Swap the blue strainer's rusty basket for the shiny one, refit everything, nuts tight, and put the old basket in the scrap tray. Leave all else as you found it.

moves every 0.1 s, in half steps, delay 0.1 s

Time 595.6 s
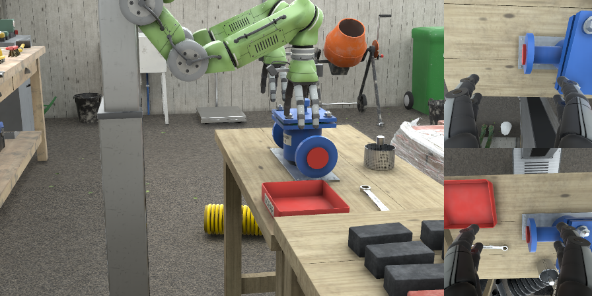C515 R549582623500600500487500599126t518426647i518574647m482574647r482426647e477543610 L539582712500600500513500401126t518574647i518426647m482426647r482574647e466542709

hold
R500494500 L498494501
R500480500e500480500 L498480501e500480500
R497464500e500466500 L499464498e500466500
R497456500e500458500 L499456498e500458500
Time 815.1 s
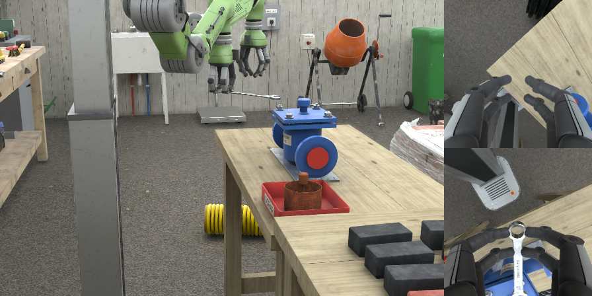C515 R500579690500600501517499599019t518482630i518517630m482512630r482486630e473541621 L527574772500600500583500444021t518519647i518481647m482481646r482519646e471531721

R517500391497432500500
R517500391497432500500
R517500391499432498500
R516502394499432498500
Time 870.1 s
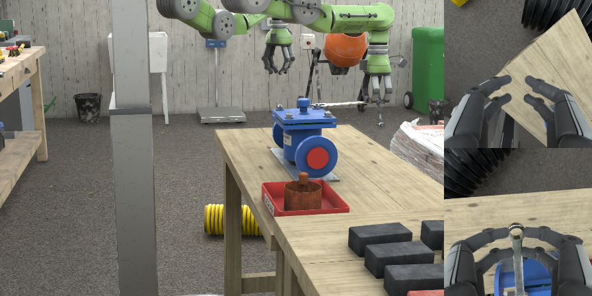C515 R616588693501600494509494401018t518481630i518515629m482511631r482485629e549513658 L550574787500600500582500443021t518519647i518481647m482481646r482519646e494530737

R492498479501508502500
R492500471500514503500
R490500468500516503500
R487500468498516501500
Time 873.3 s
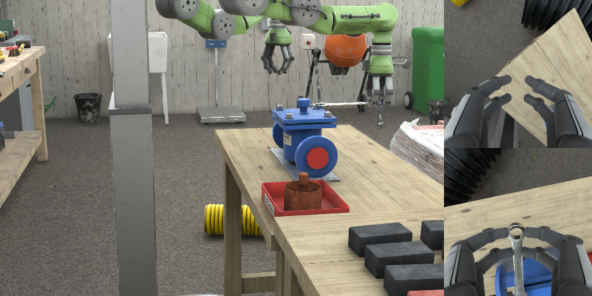C515 R617587688499600494497494400019t518481631i518516629m482512630r482486629e550513656 L549574787500600500582500443021t518519647i518481647m482481646r482519646e494530737

R502496545500474500500i501475482m501478482r501524485
R498496536500478500500i501475482m501478482r501524485
R496498512i501475482m501478482r501524485
Ri501475482m501478482r501524485
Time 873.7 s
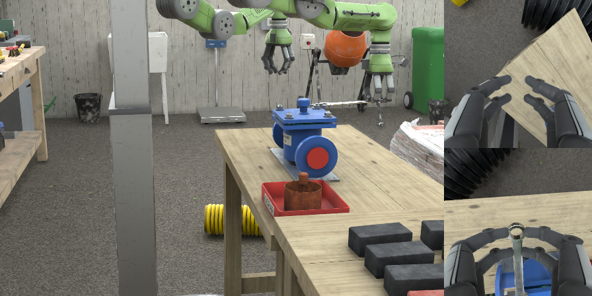C515 R618587695500600493510493401019t518481631i518516629m482512630r482486629e552509660 L550574787500600500582500443021t518519647i518481647m482481646r482519646e494530737

Ri501475482m501478482r501524485
Ri501475482m501478482r501524485
Rt500517491i501475482m501478482r501524485
R498494497i501475482m501478482r501524485
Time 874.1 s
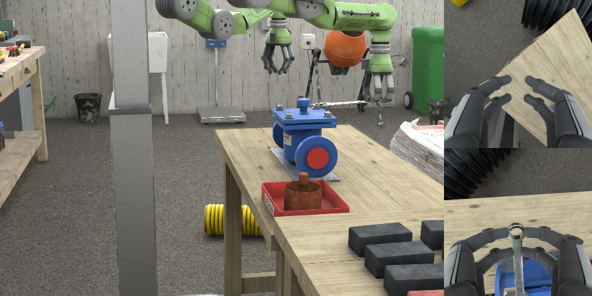C515 R617587695500600493510493401019t518481631i518516629m482512630r482486629e552510660 L550574787500600500582500443021t518519647i518481647m482481646r482519646e494530737

R498476497i501475482m501478482r501524485
R491458497i501475481m501478482r501524484
R463454492503500500500i501475481m501478482r501524484
R426462485i501475481m501477482r501524484
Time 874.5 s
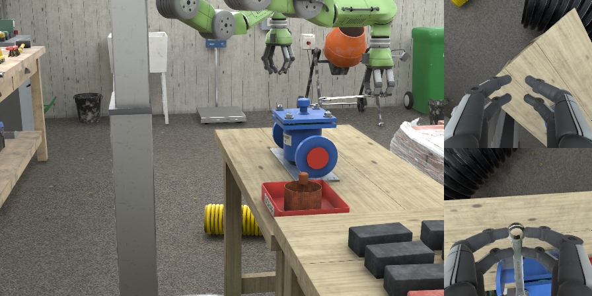C515 R615581695501600494510494401019t518481631i518515629m482512630r482486629e548511658 L550574787500600500582500443021t518519647i518481647m482481646r482519646e494530737

R400474479504500502500i501475481m501477482r501524484
R390484479i501475481m501478482r501524484
R389490480502500503500i501475481m501478482r501524484
R390492482502500503500i501475481m501478482r501524484
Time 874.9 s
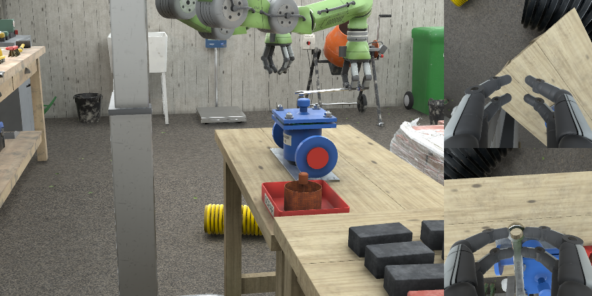C515 R593577691501600497510497401019t518481631i518515629m482512630r482486629e529521650 L550574787500600500582500443021t518519647i518481647m482481646r482519646e494530737

R391494481502500503500i501475481m501477482r501524484
R391494481502500503500i501475481m501477482r501524484
R391492481i501475481m501478482r501524484
R397492482502500503500i501475481m501478482r502524484
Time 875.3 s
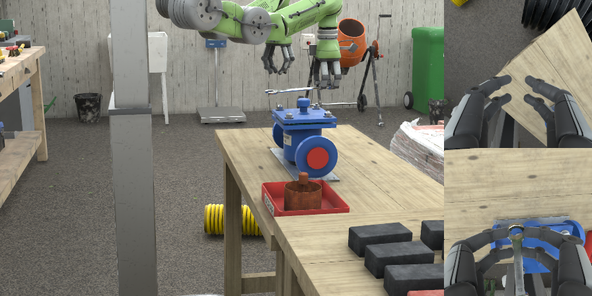C515 R571575687501600499510499400019t518481631i518515629m482512630r482486629e511526640 L550574787500600500582500443021t518519647i518481647m482481646r482519646e494530737

R416494485i501475481m501478482r502524484
R442496490i501475481m501477482r502524484
R471500493i501475481m501477482r502524484
R491500497i501475481m502477482r502524484
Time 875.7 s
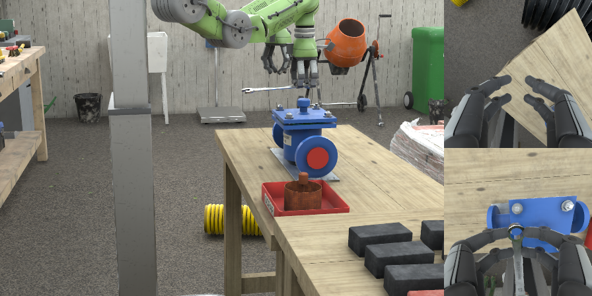C515 R558574685501600500510500401019t518481631i518515629m482512630r482486629e502527634 L550574787500600500582500443021t518519647i518481647m482481646r482519646e494530737

Ri501475481m502478482r502524484
Ri501475481m502478482r502524484
R496498498i501475481m502478482r502524484
R497488502500496500500i501475481m502478482r502524484
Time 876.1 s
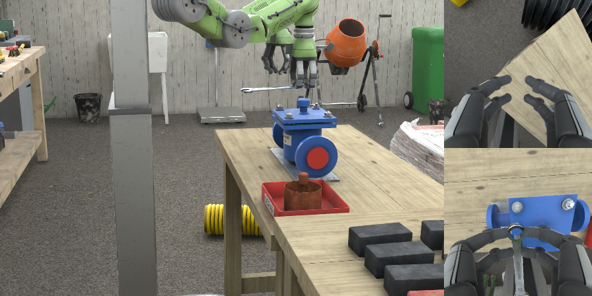C515 R558574685500600500510500400019t517481631i518515629m482512630r482486629e502527634 L550574787500600500582500443021t518519647i518481647m482481646r482519646e494530737

R502478513500488500500i501475481m502478482r502524484
R513488542498468501500i501475481m502478482r502524484
R520508571498448501500i501475481m502478482r502524484
R525518588497434500500i501475481m502478482r502524484
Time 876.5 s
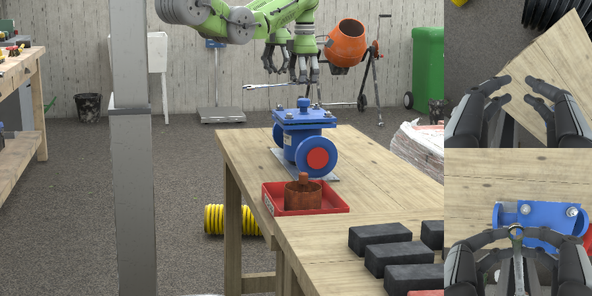C515 R561573694500600499532499405019t517481631i518515629m482512630r482486629e507524641 L550574787500600500582500443021t518519647i518481647m482481646r482519646e494530737

R525520592499430498500i501475481m502478482r502524484
R524520593499430498500i501475481m502478482r502524484e541496569
R524518590500430497500i501475481m502478482r502524484
R524518590499428496500i501475481m502478482r502524485
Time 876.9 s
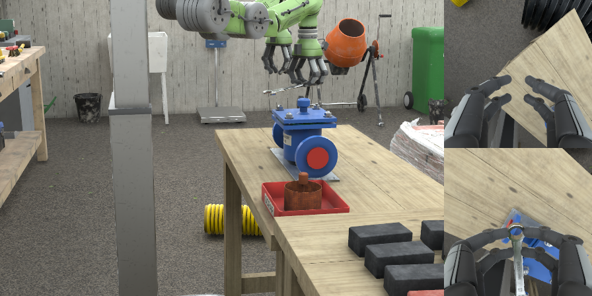C515 R566578714502600497574496433019t517481631i518515629m482512630r482486629e516522656 L550574787500600500582500443021t518519647i518481647m482481646r482519646e494531737

R524516590501428494500i501475481m502478482r502524485
R525518588502432496500i501475481m502478482r502524485
R523518582502438496500i501475481m502478482r502524485
R514522556502456496500i501475481m502478482r502524485
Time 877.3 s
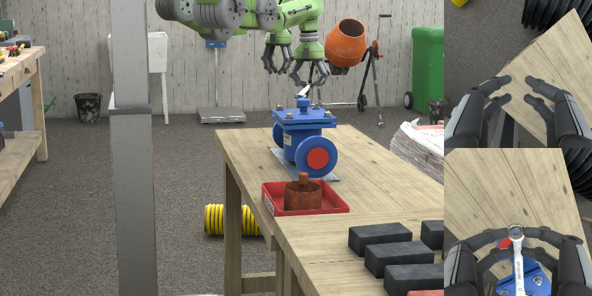C515 R572582732505600498597494476019t517481631i518515629m482512630r482486629e524516671 L550574787500600500582500443021t518519647i518481647m482481646r482519646e494531737

R506526525502478499500i501475481m502477482r502524485
R501520502502492499500i501475481m502477482r502524485
R500508493i501475481m502477482r502524485
R497502492i502475481m502477482r502524485
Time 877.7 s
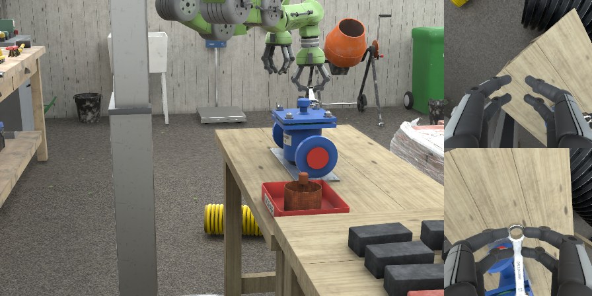C515 R573586736506600499599494486019t517481631i518515629m482512630r482486629e525516673 L550574787500600500582500443021t518519647i518481647m482481646r482519646e494531737

Ri502475481m502478482r502524485
Ri502475481m502478482r502524485
Ri502475481m502477482r502524485
R499498498i502475481m502477482r502524485
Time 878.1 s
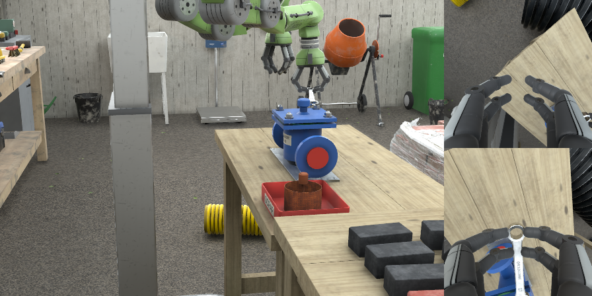C515 R573586736506600499599493486019t517481631i518515629m482512630r482486629e525516673 L550574787500600500582500443021t518519647i518481647m482481646r482519646e494531737

Ri502475481m502478482r502524485
R499498491i502475481m502478482r502524485
R499498484499502498500i502475481m502478482r502524485
R499498481i502475481m502478482r502524485
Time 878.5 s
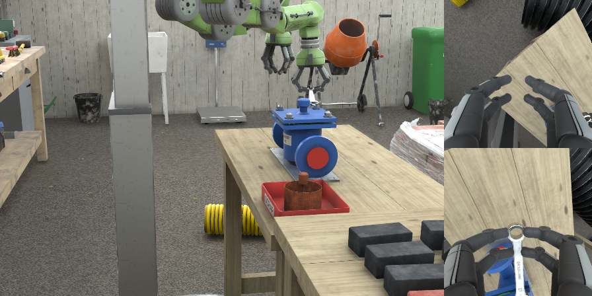C515 R573586735507600499599493485019t517481631i518515629m482512630r482486629e524517672 L550574787500600500582500443021t518519647i518481647m482481646r482519646e494531737

R499498484i502475481m502478482r502524485
R500498490i502475481m502478482r502524485
R500500493i502475481m502477482r502524485
R500500493i502475481m502477482r502524485
